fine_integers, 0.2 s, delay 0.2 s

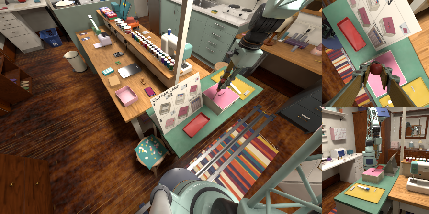R 683 147 1070, 0 1 -100, 88 48 0, 31. Base. Camera 41 245 1565, 48 27 -83, 50 -87 0
68309,14740,107020,-16046,-26918,-56,3074,0,0,0

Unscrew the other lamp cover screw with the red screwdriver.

68340,14476,106826,-5966,-30824,75,0,5,-4,0
